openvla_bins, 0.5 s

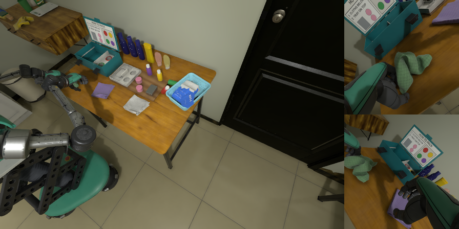R -564 -175 975, 9 38 92, 14 -92 36, 34, tips 15 22 125, 21 71 125, 4 71 125, -13 71 122, -27 73 109. L -772 -219 1130, 6 51 86, -60 70 -38, 28, tips 15 -25 124, 21 -68 125, 4 -68 125, -13 -67 121, -28 -70 109. Base. Camera 1528, -7 -51 -86

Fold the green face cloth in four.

128 128 128 128 128 128 89 128 128 128 128 128 128 128 128 128 128 128 128 128 128 128 128 128 128 128 128 128 36 128 125 128 128 133 128 128 134 128 128 133 128 128 135 128 128 128 128
